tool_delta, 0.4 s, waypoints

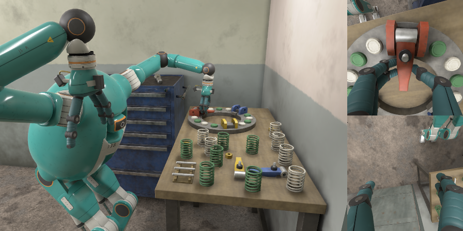R -204 218 571, 0 100 0, 29 0 96, 126, tips 0 -75 146, 12 74 147, -12 74 147. L 176 427 1395, -5 100 1, 43 2 90, 24, tips 0 20 145, 12 -22 146, -12 -20 146. Base. Camera 1287, -1 31 95, 100 2 0

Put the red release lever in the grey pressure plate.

R500500500 L501499504501499500485t500475489i500522492m500519493
